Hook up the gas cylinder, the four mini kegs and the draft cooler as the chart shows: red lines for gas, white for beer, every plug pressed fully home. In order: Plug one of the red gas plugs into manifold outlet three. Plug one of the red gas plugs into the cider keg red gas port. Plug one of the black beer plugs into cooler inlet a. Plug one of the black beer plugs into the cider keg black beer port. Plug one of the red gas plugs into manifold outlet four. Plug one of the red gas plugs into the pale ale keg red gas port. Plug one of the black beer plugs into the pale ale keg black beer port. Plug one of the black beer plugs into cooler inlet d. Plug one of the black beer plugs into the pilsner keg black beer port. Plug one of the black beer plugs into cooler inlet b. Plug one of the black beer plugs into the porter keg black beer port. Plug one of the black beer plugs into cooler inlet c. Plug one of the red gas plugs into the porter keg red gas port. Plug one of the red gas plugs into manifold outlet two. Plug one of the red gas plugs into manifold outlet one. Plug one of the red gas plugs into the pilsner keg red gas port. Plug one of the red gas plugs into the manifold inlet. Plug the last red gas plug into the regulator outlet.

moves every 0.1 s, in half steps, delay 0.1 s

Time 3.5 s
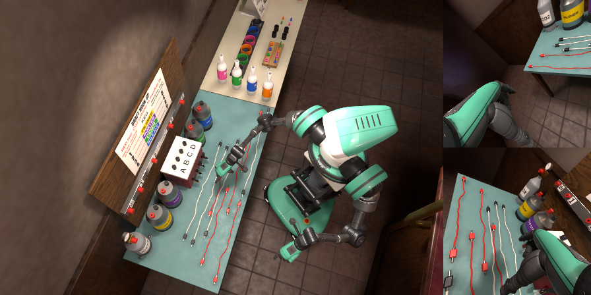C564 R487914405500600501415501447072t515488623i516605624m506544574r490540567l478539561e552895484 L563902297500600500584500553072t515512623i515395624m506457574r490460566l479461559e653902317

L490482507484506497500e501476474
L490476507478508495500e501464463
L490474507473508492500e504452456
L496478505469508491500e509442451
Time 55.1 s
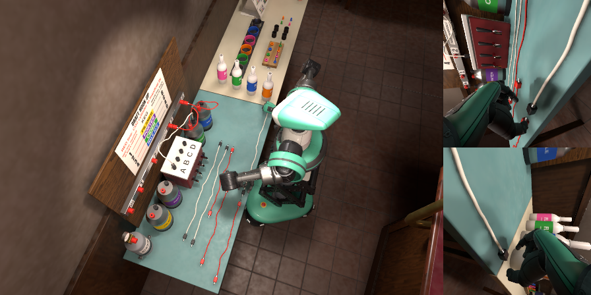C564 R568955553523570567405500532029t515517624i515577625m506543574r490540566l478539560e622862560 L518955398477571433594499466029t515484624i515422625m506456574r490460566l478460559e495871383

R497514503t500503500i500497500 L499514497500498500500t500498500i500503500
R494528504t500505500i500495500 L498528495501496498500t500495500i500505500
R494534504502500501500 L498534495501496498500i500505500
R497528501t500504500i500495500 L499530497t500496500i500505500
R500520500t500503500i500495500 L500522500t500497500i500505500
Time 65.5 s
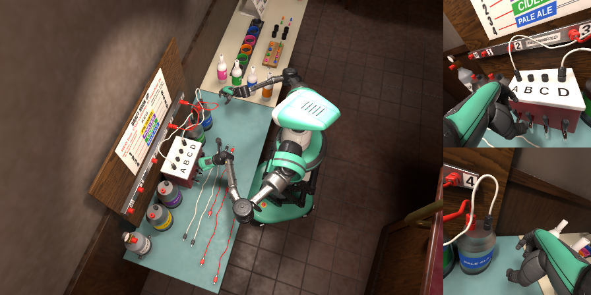C564 R488906537469595496441484579029t515516624i515577625m506544574r490540566l479539559e592878558 L457905422478594526595515526029t515484624i515423625m507457574r490460566l479460559e511846336

R533550528527484475500 L529518434461516494500
R529550533525484474500 L529520436460516495500e528496475
R528548536526486472500 L529524441460516495500e523498482
R528548541527486475500 L529530449460514495500
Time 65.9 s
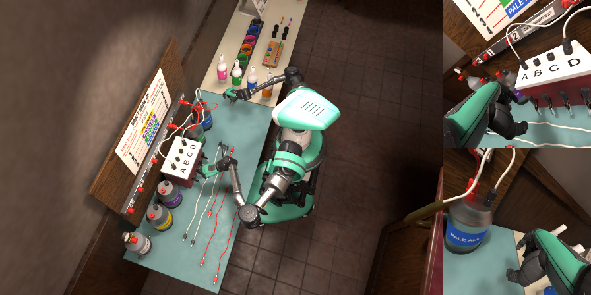C564 R495916543486598511430483569029t515516624i515577625m506544574r490540566l479539560e596876559 L464909408482598502598518511029t515484624i515423625m507457574r490460566l479461559e518846330

R526550545527486475500 L529538460460514495500
R526552545527484475500 L528546475460516495500
R524550544527484475500 L526552490462516496500
R524550544527484475500 L524562506462516496500
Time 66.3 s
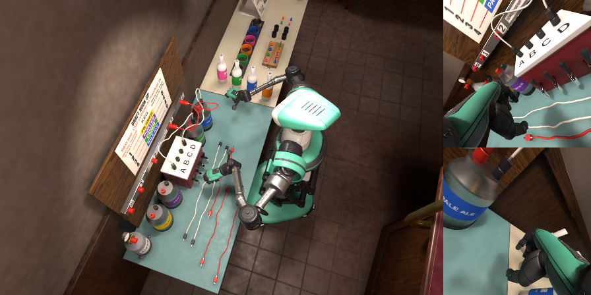C564 R501926552502596529420484558029t515516624i515577625m506544574r490540566l479539560e597875559 L469917400484596477599516496029t515484624i515423625m507457574r490460566l479461559e519847329

R526552545527486475500 L520568520461514498500
R526554545527486475500e503498499 L516574533460514497500
R524554544527484475500 L513578539460514495500
R517556540527484475500 L512582538462516496500
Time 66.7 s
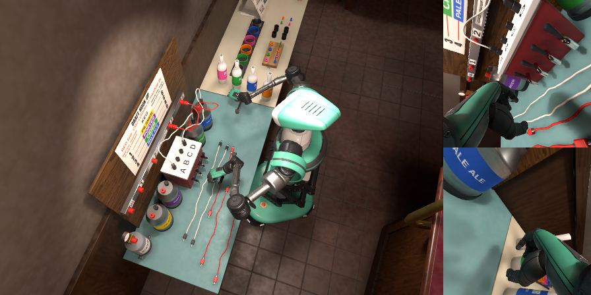C564 R506936562515587547412490547029t515516624i515577625m506544574r490540566l479539560e598876559 L473931403482587454598511482029t515484624i515423625m507457574r490460566l479461559e506850342

R509564533524486476500 L510586531465516495500
R497562521522488479500 L507580523470512498500e469544585
R491554511518490484500 L506572511476510496500e481538568
R489542504514492489500 L506554505484508497500e491530544
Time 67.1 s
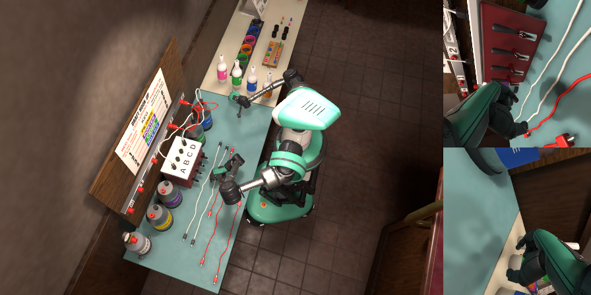C564 R508948569523575562407498537029t515516624i515577625m506544574r490540566l479539560e596880557 L475947408479575437596502471029t515484624i515423625m507457574r490460566l479461559e496858362

R492528503510496493500 L508536501491506496500e498520523
R497512503 L506518501
R500504500
hold
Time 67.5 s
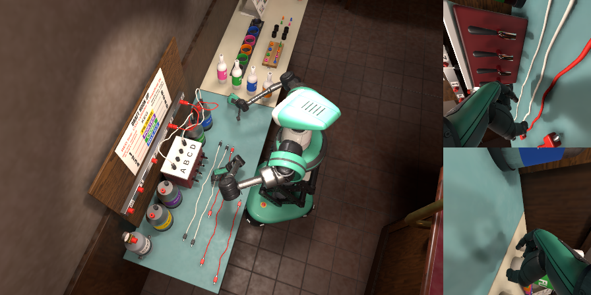C564 R507952570525570567406500535029t515516624i515577625m506544574r490540566l479539560e592884555 L476953408479571433595498468029t515484624i515423625m507457574r490460566l479461559e495863369

hold
hold
B500502500
B500508500
B500517500
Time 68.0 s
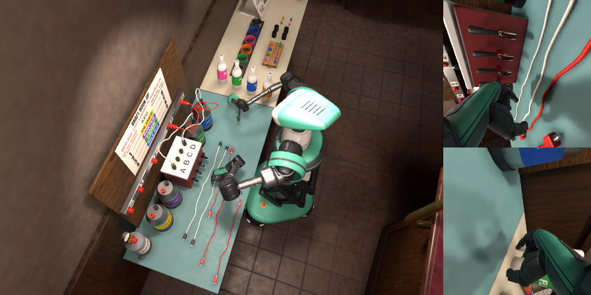C564 R507953570524571566406500535029t515516624i515577625m506544574r490540566l479539560e592884554 L476953408479571433595498468029t515484624i515423625m507457574r490460566l479461559e495863368

B500526500
B499535500
B499543500
B499551500
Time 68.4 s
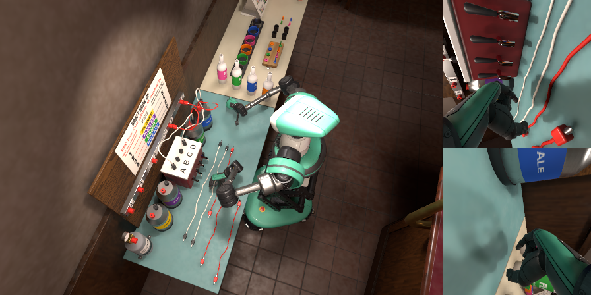C564 R503953559524571566406500535029t515516624i515577625m506544574r490540566l479539560e589884545 L473953397479571433595498468029t515484624i515423625m507457574r490460566l479461559e492863359

B499556500
B499560500
B499563500
B499566500
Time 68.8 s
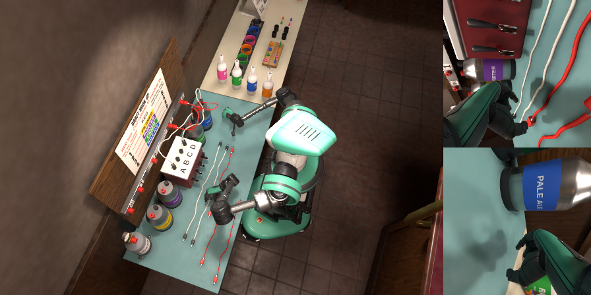C564 R496953537524571566406500535029t515516624i515577625m506544574r490540566l479539560e582884525 L466953375479571433595498468029t515484624i515423625m507457574r490460566l479461559e485863338

B498566500
B499565501
B499562501
B499558500
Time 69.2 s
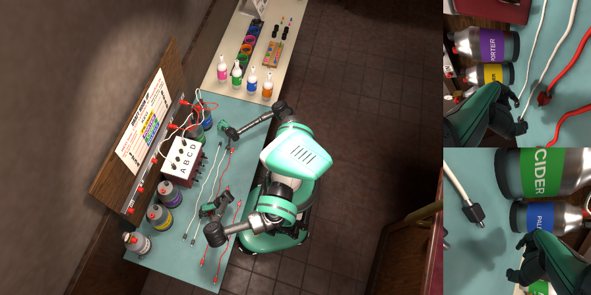C564 R488952511524571567406499535029t515516624i515577625m506544574r490540566l479539560e574884499 L458953350479571433595498468029t515484624i515423625m507457574r490460566l479461559e478863313

B499553500
B499547500
B499539500
B499530500
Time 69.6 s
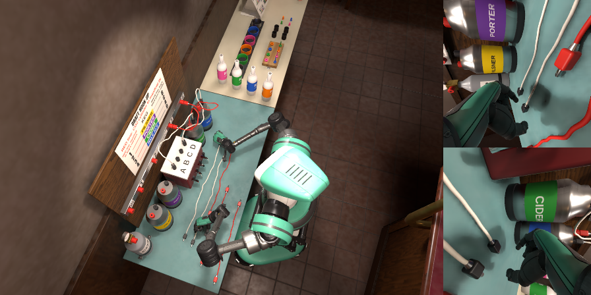C564 R482952491524570567406500535029t515516624i515577625m506544574r490540566l479539560e568884479 L451954330479571433595498468029t515484624i515423625m507457574r490460566l479461559e471863292

B500522500
B500512500
hold
hold
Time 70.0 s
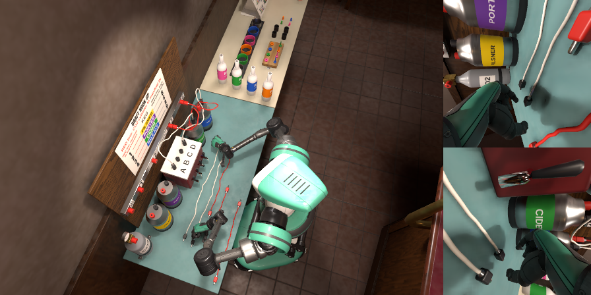C564 R479952484524570567406500535029t515516624i515577625m506544574r490540566l479539560e565884470 L449954323479572433595498468029t515484624i515423625m507457574r490460566l479461559e468863283

hold
hold
hold
R501500498 L483502503e503508497
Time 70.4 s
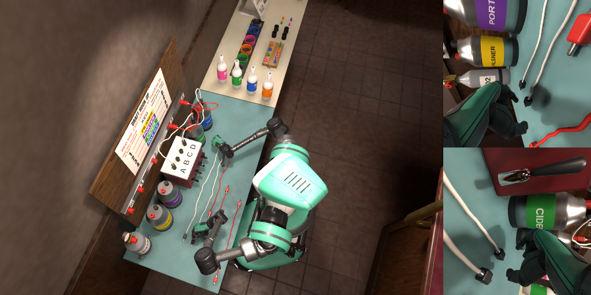C564 R480953485524571566406500535029t515516624i515577625m506544574r490540566l479539560e565884470 L449953323479571433595498468029t515484624i515423625m507457574r490460566l479461559e468863283

R502502501 L466504513e504516495
R501506503 L442504522
R501508503 L429508527
R500506500 L427504526
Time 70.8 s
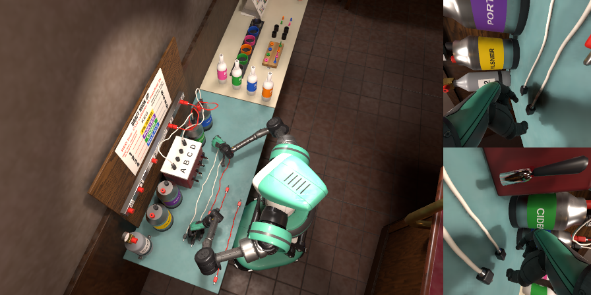C564 R480953485524571566406500535029t515516624i515577625m506544574r490540566l479539560e565884470 L441954326479571433595498468029t515484624i515423625m506457574r490460566l479461559e469865283

L440506521
R503502499501498498500 L458504516
R502502501 L473502512
R502502501500500500500 L487500505
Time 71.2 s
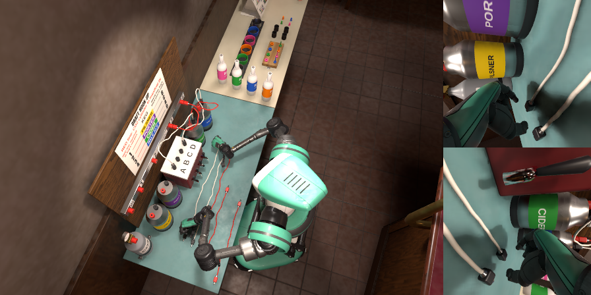C564 R480954485524570567406500534029t515516624i515577625m506544574r490540566l479539560e565884469 L430956330479571433595498468029t515484624i515423625m507457574r490460566l479461559e468866288

hold
hold
hold
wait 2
R498514499500498500500t500505500i500496500 L495514496t500495500i500505500e499502506
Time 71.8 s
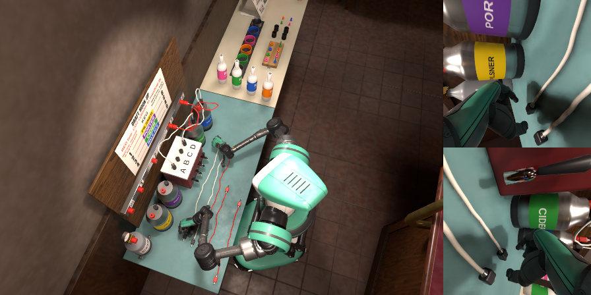C564 R480954485524571567406500534029t515516624i515577625m506544574r490540566l479539560e565884469 L429956331479571433595498468029t515484624i515423625m507457574r490460566l479461559e468866288

R496528498500496500500 L491530491500498500500e502510510
R496536498t500505500i500496500 L492536492i500505500e504516511
R498530499t500504500i500496500 L496530494t500496500i500505500e503516508
R500522500t500504500i500496500 L499522497t500497500i500505500
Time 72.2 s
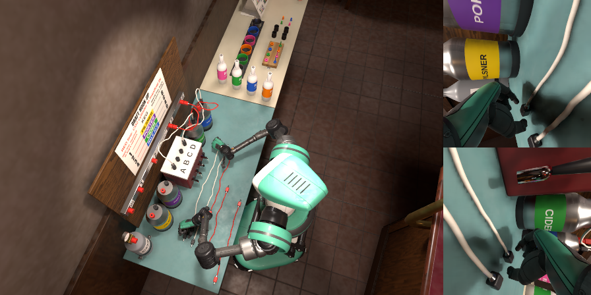C564 R479960485523570567406500533023t515521624i515573625m507544574r490540566l479539560e564886468 L427961329479571433595498469022t515479624i515428625m507457574r490460566l479461559e468868290

R500512500t500504500i500496500 L501514498t500497500i500505500
R498504499t500504500i500496500 L500504500t499496500i500505500
Rt500504500i500496500 Li500505500
Rt500504500i500496500 Lt499496500i500505500
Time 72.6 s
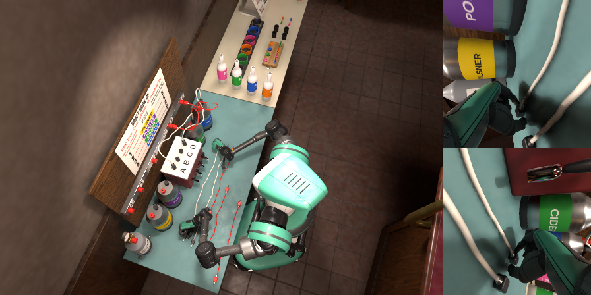C564 R479962485523571567406500533016t515525625i515569625m507544574r490540566l479539560e563888467 L427964329479571433595498469015t515475624i515434625m507457574r490460566l479461559e468870291

Rt500505500i500496500 Lt500496500i500505500
Rt500505500i500496500 Lt500496500i500505500
Rt500505500i500496500 Lt500496500i500505500
Rt500505500i500496500 Lt501500500i500501500
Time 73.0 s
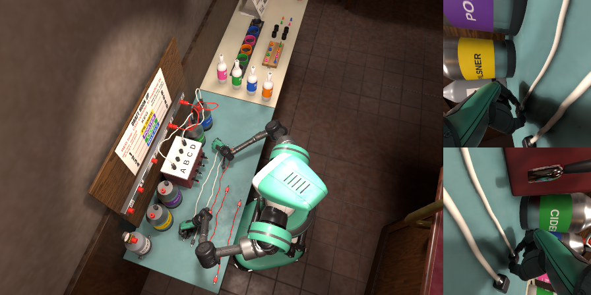C564 R479962485523571567406500533009t516531625i516564625m507544574r490540566l479539560e563888467 L427964329479571433595498469009t515472624i515438626m507457574r490460566l479461559e468870291

R503496499t500506498i500494498 L502498501502500501500t501487496i502514495m500500499r500499499l500500499
R512484492497500503500t502520493i503481493m500500497r500500497l500501498 L511488500506498501500t503473490i505526488m500500497r500500497l501500497
R521466483493502506500t503532485i506469485l501500497 L520474500513494501500t504463483i507535481
R528446467488506512500t504536482i507466482m500500497r500500497 L531454499521492503500m500500497r500500497l501499497
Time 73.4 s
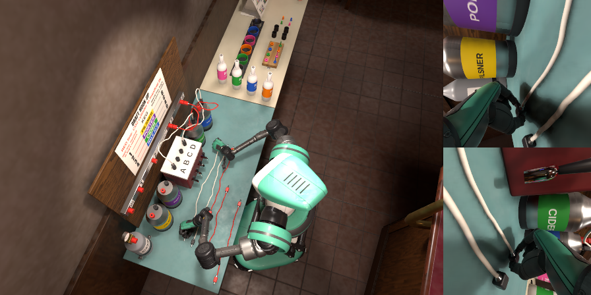C564 R480960484522572566406499533005t516533624i515562625m507544573r490540565l479539559e564887468 L429962329480573435595499470006t515470624i516441625m507457572r490460564l479461558e468869290

R529432449482510516500i507466482m500500497r500500497l501500497 L538444499527490503500i507534481m500500497r500500497l501499497
R513428431478512519500t504534483m500500497r500500497 L524438500530488502500m500500497e507466446
R493432418478514521500i507465482m500500497r500500497l500500498 L504438502531486503500t505465484m500500497r500500497l500500498e509466451
R478436411478514521500m500500497r500500497l500500498 L483438503531486503500m500500497r500500497l500500498e510468454
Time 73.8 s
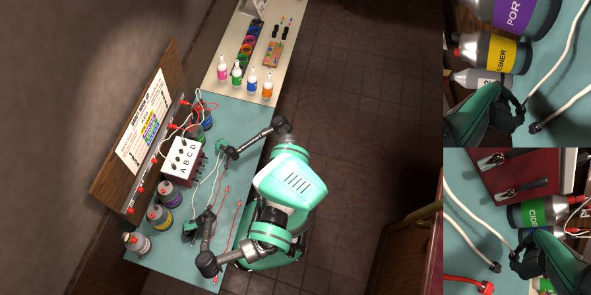C564 R484948472517581555408493539004t515534624i515562625m507544569r490540561l479539555e571881472 L434951330482584448597507477005t515469624i516441625m507457569r490460561l479460554e469864280

R475438410475514522500 L477442503531486503500e513474456
R475440408475514522500m500500497r500501497l500501498 L474442504531486503500m500500497r500499498l500499498e514476458
R475438410475516522500 L476440505533486504500
R475440408475514522500m500500497l500501498 L476442505533486504500
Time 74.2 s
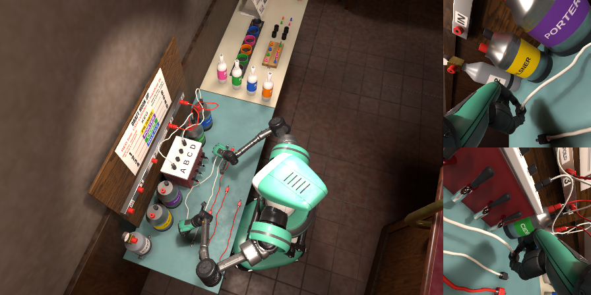C564 R479936454508591540414486550004t515534624i516562625m507544566r491540558l479540553e568883470 L430940331484593466599513489005t515469624i516441625m507456565r490460558l479460552e472858271

R476438411476514524500m500500497r499501498e461524480 L474442504533486504500m500499498r499499499l500499499
R477440409476514524500 L476440505531486503500
R476440411475514522500 L477440503531486503500
R476440411475514522500m500501499r500502499l500501499 L479440504533486504500m500499499r500499499
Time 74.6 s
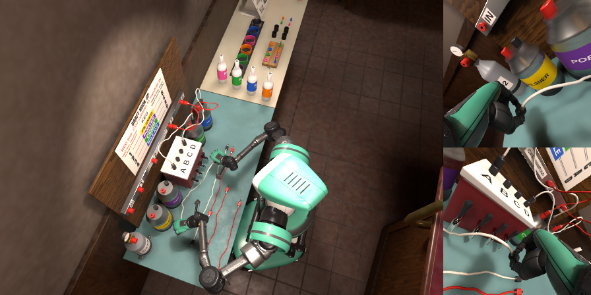C564 R474924435496597523423482561004t515534624i516562625m507544563r490541556l479541551e560889466 L425928333484598486599516503006t515469624i516441625m507455563r490459557l478459551e475855263

R476440411474514524500 L479440502533488504500e520482470
R475440419474514524500 L481440503533488504500e519480471
R474442431474514524500 L481440503533486504500
R470446454473516525500 L481442503533486504500
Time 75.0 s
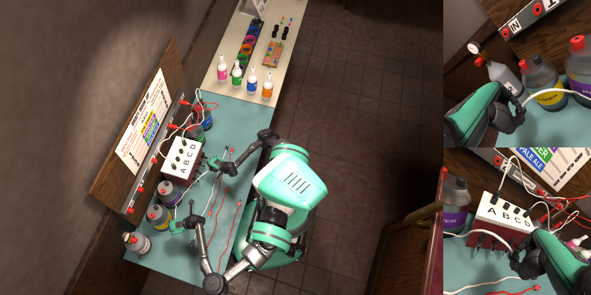C564 R468912417481598507432482571004t515534624i516562625m507545562r490543556l478542551e550895457 L420916335482598507597517516006t515469624i516441625m507455562r490458556l478458551e479851257

R467448476473516525500e479508479 L483440503532486506500
R464452506473514525500e495500496 L486440502532488506500
R461458533475514526500e513498510 L486440502533488504500
R460468565473514525500e532496521 L484442502531486503500
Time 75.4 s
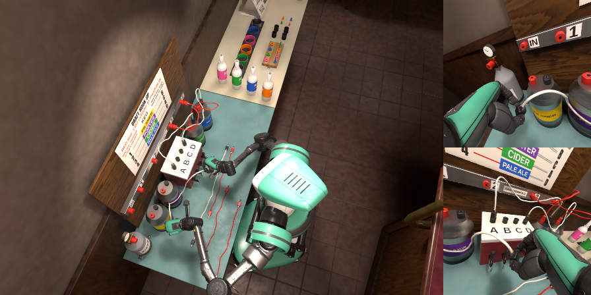C564 R461902413464593492443485581004t515534624i516562625m507545562r490543556l478542551e545897453 L417904336477593527595515529006t515469624i516441625m507455562r490458556l478458551e483850252

R456470588475514526500e540492529 L483446508533486504500
R454474598476514524500e541492527 L476456514533486504500
R447480595476514524500e529494518 L470468519533488504500
R431490576476514524500e506500501 L459484528531488503500
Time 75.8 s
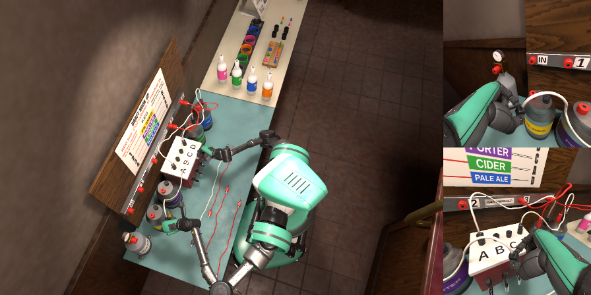C564 R451896430448583481453491588004t515534624i516562625m507545562r490543556l478542550e552896457 L412894338471584545591509541006t514469624i516441625m507455562r490458556l478458551e486849250

R420502556479514521500e484506486 L453502536530488502500t506465484r500499499
R419510530484512517500 L454512539527490503500
R429514512488508512500 L459512534523492503500
R448512499491504509500 L472510525516494503500
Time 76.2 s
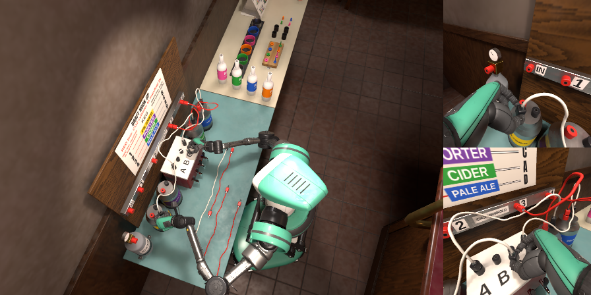C564 R435896440436573475462498592004t515534624i516562625m507545562r490543556l478542550e550897456 L403894346466574559587502549006t515469624i516441625m507455562r490457556l478458551e482850254

R467508496495504506500 L482506516511494500500
R484502497 L492502508
L497500503502500501500
L500500500
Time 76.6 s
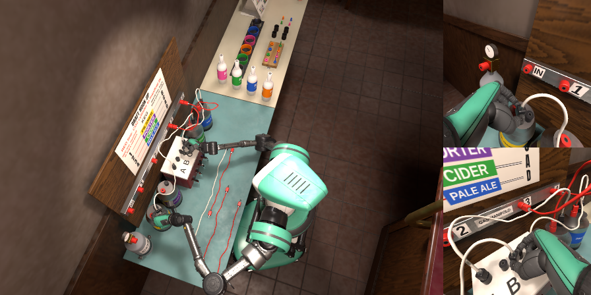C564 R429897439433569474464500593004t515534624i516562625m507545562r490543556l478542550e545898452 L399895349464570562586499552006t515469624i516441625m507455562r490457556l478458551e479852258

hold
hold
hold
hold
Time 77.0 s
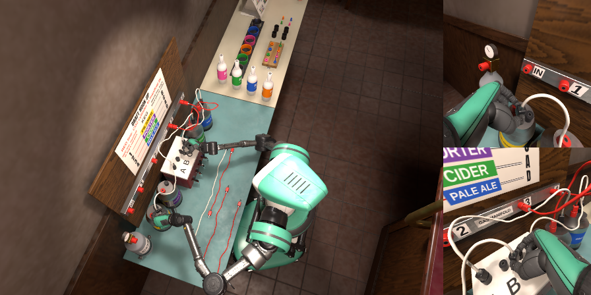C564 R429897439433570474464500593004t515534624i516562625m507545562r490543556l478542550e545898452 L399895349464569562586499551006t515469624i516441625m507455562r490457556l478458551e479852258

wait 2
R485500493499500502500 L491500511
R471502487498500504500 L482500525502498501500
R459506479498500504500 L474504534t507465483
R457508479498500504500 L473508536503500499500
R464510482498500504500 L478508530e482500531
